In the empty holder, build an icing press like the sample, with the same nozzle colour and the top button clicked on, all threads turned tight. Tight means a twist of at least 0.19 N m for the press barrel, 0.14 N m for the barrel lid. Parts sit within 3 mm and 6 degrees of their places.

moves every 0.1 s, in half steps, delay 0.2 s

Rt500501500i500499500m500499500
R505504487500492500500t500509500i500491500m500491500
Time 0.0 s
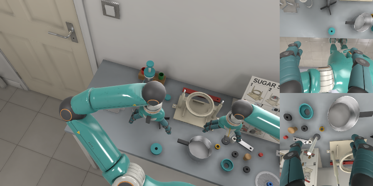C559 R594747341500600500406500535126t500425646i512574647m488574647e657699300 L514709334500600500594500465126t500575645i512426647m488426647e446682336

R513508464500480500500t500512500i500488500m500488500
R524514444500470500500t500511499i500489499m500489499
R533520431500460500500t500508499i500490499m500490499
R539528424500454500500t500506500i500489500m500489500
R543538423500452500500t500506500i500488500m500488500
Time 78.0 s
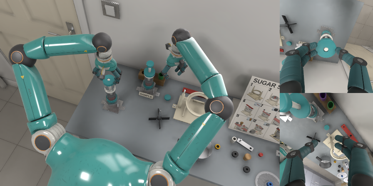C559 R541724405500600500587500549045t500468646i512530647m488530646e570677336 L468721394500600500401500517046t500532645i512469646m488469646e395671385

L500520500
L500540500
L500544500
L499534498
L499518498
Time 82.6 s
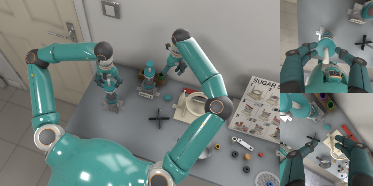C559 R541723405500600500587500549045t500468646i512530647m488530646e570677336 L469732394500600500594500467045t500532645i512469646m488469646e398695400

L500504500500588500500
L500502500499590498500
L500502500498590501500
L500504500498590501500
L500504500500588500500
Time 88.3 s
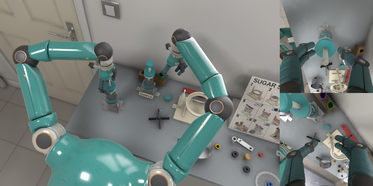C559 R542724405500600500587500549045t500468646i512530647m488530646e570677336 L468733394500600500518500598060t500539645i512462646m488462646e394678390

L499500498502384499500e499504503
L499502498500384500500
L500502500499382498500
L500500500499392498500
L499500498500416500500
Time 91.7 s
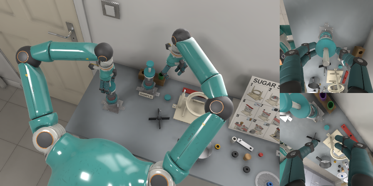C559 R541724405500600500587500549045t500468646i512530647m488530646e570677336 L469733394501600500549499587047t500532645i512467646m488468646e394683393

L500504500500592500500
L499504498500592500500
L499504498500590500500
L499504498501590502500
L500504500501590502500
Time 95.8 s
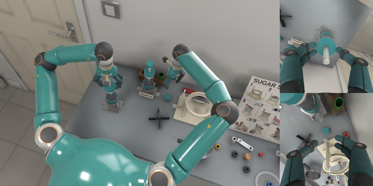C559 R543746405496600503569501572045t500468646i512530647m488530646e577685336 L468731394499600500400499494053t500535645i512464647m488466646e401704404

R500566500503476503500 L429486542499464498500t500502500e431496477
R501550502503480503500 L410508558500460500500m500499500
R500528500 L401526569500458500500
L403534572500456500500
R500500500500500500500 L405540573502456499500
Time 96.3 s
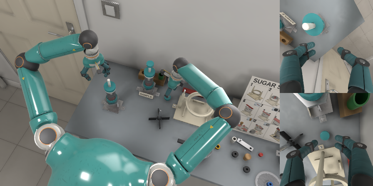C559 R543764405492600505551500586045t500468646i512530647m488530646e583695337 L449727406500600499412499452059t500539645i512462647m488463646e381698396

L411540571503458501500
L422538562501462502500e452512470
L433536553500468500500
L448534540502474499500
L461532530501478502500
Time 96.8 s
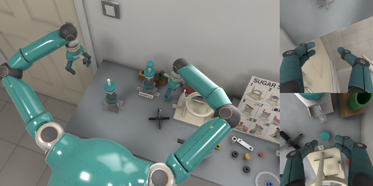C559 R543764405492600505551500586045t500468646i512530647m488530646e583695337 L426738424500600499435500424060t500539645i512462647m488463646e366703388

L480518515501488502500
L493506505
hold
L502500499
hold
hold
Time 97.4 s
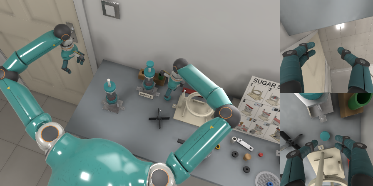C559 R543764405492600505551500586045t500468646i512530647m488530646e583695337 L421742428500600500443500418060t500539645i512462647m488463646e363704386

L502500499
hold
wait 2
R497516497
R494532496
R492542497e501512506
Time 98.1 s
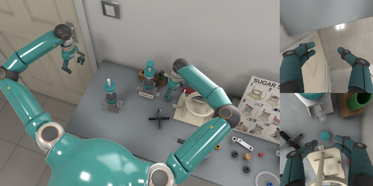C559 R543765405492600505551500586045t500468646i512530647m488530646e583695337 L421742428500600500443500418060t500539645i512462647m488463646e363704386

R492542497t500503500i500497500m500497500e497506508
R495536498t500504499m500498500e499510507
R499528498t500503500m500498500
R502516499t500503500i500498500m500498500
Rt500500501i500499500m500499500
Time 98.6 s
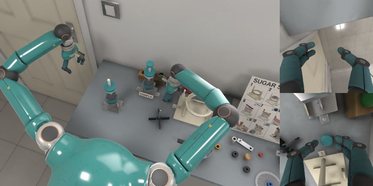C559 R542775404492600504551500586040t500471645i512528647m488528646e583698338 L421742428500600500443500418060t500539645i512462647m488463646e363705386

Rt500499500 L500500500
Rt500499500
Rt500505500i500496500m500496500
Ri500495500
Rt500506500i500495500m500496500
Rt500506500i500495500m500496500
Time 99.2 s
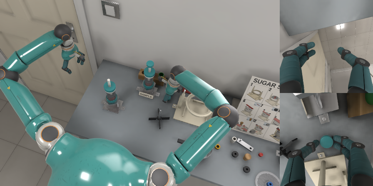C559 R542776404492600505551500586035t500474646i512525647m488526646e583699338 L421742428500600500443500418060t500539645i512462647m488463646e363705386

Rt500501500i500499500m500496501
Rt500502499i500499499m500500501
Rt500513495i500491497m500493497
Rt500523490i500483494m500485494
Rt500521491
R500490500i500483494m500485495
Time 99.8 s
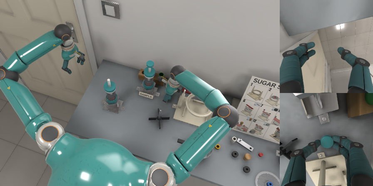C559 R542776404492600505551500586028t500478646i512523647m488523647e583698338 L421742428500600500443500418060t500539645i512462647m488463646e363705386

R499474498t500519493
R498452496500498500500
R500434489500496500500
R497414473500494500500e504462470
R494404455500492500500e507454460
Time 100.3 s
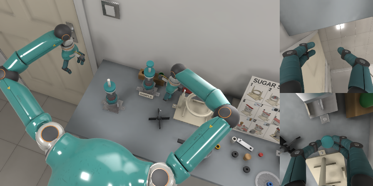C559 R542771403492600504551500586025t500480645i512522646m488522646e583697337 L421742428500600500443500418060t500539645i512462647m488463646e363705386

R485400441498492501500e508454453
R474400430498492501500
R459404430499490498500t500522491i500481494m500482494
R443408439499490498500t500524489i500479493m500480493
R425414458498492501500t500527487i500477491m500478491
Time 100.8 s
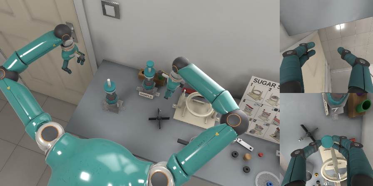C559 R537743389492600504544500590025t500480645i512522646m488522646e585684324 L421742428500600500443500418060t500539645i512462647m488463646e363704386

R410418478498492501500e455466528
R400426500498492501500t500524489i500479493m500481493e438468548
R393436515498492501500t500519493i500484495m500485495e424468557
R390444528500492500500e414480568
R389452535500492500500
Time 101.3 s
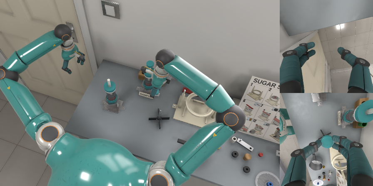C559 R518722382492600503538500593025t500480645i512522646m488521646e576676329 L421742428500600500443500418060t500539645i512462647m488463646e363704386

R390462539500492500500t500521491i500483494m500484494
R393468535501492502500t500523489i500480493m500482493
R403480527501494502500t500526488i500478492m500480492
R415492519500494500500t500527487i500477491m500479491e420494521
R435508506t500524489i500479492m500481492
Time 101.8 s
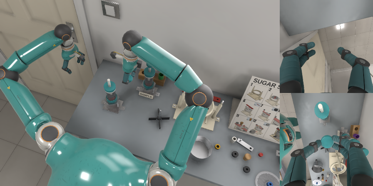C559 R488710391492600502531501595025t500480645i512522646m488521646e550671345 L421742428499600500443500418060t500539645i512462647m488463646e363704386

R455518497503496501500t500519493i500484495m500485495
R477516497
hold
Rt500519492
hold
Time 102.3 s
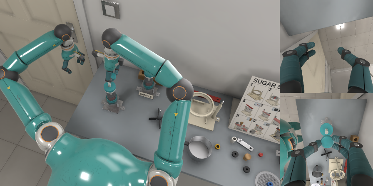C559 R473712393492600502527500596025t500479645i512522646m488521646e537671349 L421742428500600500443500418060t500539645i512462647m488463646e363704386

R497500499
R487504501
R478508505
R478512505
R485514504
R492514501
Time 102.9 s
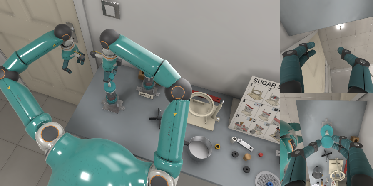C559 R470713393491600502527500596025t500479645i512522646m488521646e534672350 L421742428500600500443500418060t500539645i512462647m488463646e363704386

R498512501
R500508500
R503508501
R500508500
R500508500
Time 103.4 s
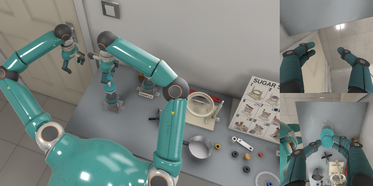C559 R468716393491600502527500596025t500479645i512522646m488521646e534673351 L421742428500600500443500418060t500539645i512462647m488463646e363704386

hold
hold
hold
R500506500
R500510500
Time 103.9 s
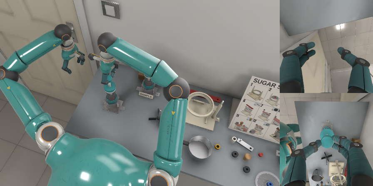C559 R468717393491600503527500596025t500479645i512522646m488521646e534673351 L421742428500600500443500418060t500539645i512462647m488463646e363704386

R500514500
R500520500t500522491i500481494m500483494
R501524502t500524489i500479492m500481492
R501526502497500499500t500527488i500477492m500479492
R500530500t500527487i500478492m500480493
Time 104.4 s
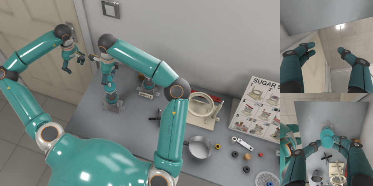C559 R468718393491600504527499596025t500480645i512522646m488521645e535674351 L421742428500600500443500418060t500539645i512462647m488463646e363704386

R500532500
hold
hold
R501520502e496502502
R501510502e493498499
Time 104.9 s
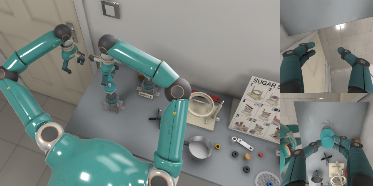C559 R468719393490599504527499596025t500480644i512522646m488522645e536674351 L421742428500600500443500418060t500539645i512462647m488463646e363704386

R499502503
R500496500t500520491i500483494m500484495
R500494500t500507498i500494499m500494499
Rt500499500i500501500m500501500
Rt500498500i500502500m500502500
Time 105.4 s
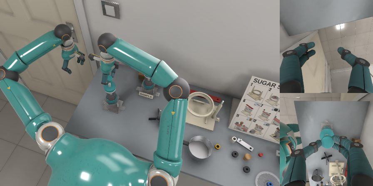C559 R468718393492600502527500596025t500480644i512522646m488522646e535673351 L421742428500600500443500418060t500539645i512462647m488463646e363705386

Rt500498500i500503500m500503500
Rt500497500i500504500m500504500
Rt500494500i500504500m500505500
Rm500503500
Ri500501500
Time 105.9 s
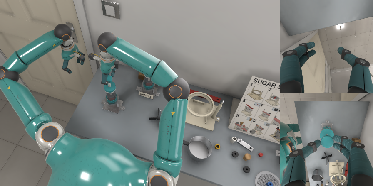C559 R468717393491600502527500596036t500475645i512527647m488527646e534673351 L421742428500600500443500418060t500539645i512462647m488463646e363705386

Rt500498500
hold
R500498500
R500494500
R499478498
R501460497t500495500i500505500m500505500
R513450494499500498500t500487500i500513500m500513500
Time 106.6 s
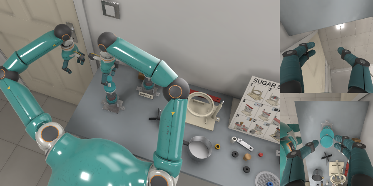C559 R468716393492600502527500596041t500471645i512528647m488529646e534673351 L421742428500600500443500418060t500539645i512462647m488463646e363705386

R532454488498500496500t500484500i500516500m500516500
R563476479499500494500e543484479
R586502472499500492500i500507500m500507500e572490475
R589516470497500493500e578498475
R582516473497500493500
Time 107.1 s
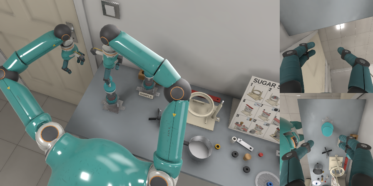C559 R478707390495600502527500596072t500455645i512543647m488544646e541669346 L421742428500600500443500418060t500539645i512462647m488463646e363704386

R567510478498500494500
R551506482498500496500
R528504490
R510502498499500498500
hold
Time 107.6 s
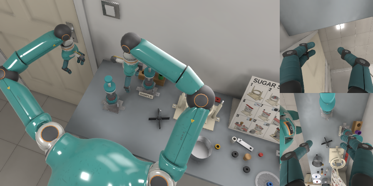C559 R496710384499600500527500596074t500454645i512545647m488545646e555670341 L421742428500600500443500418060t500539645i512462647m488463646e363704386

R498500501
hold
hold
hold
hold
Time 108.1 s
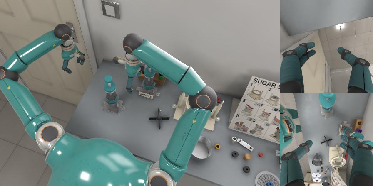C559 R497710384500600500527500596074t500454645i512545647m488545646e555670341 L421742428500600500443500418060t500539645i512462647m488463646e363704386

hold
hold
hold
hold
hold
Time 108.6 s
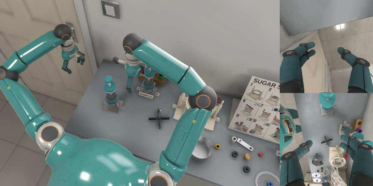C559 R497710384500600500527500596074t500454645i512545647m488545646e555670341 L421742428500600500443500418060t500539645i512462647m488463646e363704386

done
